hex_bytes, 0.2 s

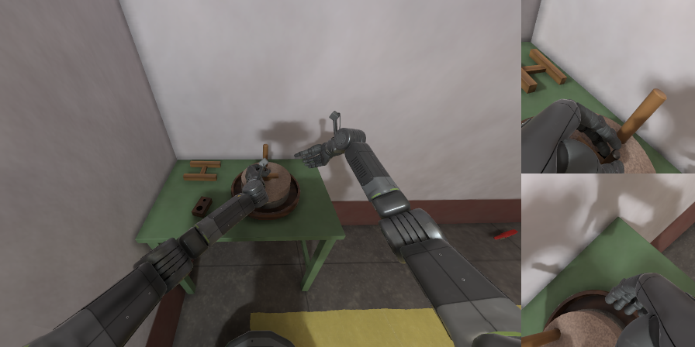R 178 446 619, -82 52 24, 55 60 58, 76, tips 15 1 124, 21 92 126, 4 92 125, -13 92 122, -27 93 108. L 27 509 603, 59 42 69, 77 -4 -64, 11, tips 16 -33 125, 25 -59 126, 7 -60 125, -10 -43 56, -22 -42 51. Base. Camera 656, 1 66 75, 100 -1 0

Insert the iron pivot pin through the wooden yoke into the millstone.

8008008008008008003588008008008008008008008008008008008008008008008C781E7AB817789826CA47FE83B8007FE7AE8088007C78078048058307F780381E800800800
